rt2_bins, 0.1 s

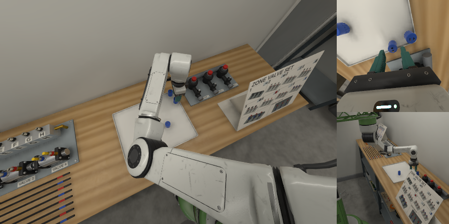R 751 -21 86, 0 0 -100, 96 -27 0, 43. Base. Head -28 68. Camera 493 168 630, 33 -18 -93, -47 -88 0

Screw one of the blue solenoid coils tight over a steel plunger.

0 128 128 121 128 128 134 139 128 128 128 128 128
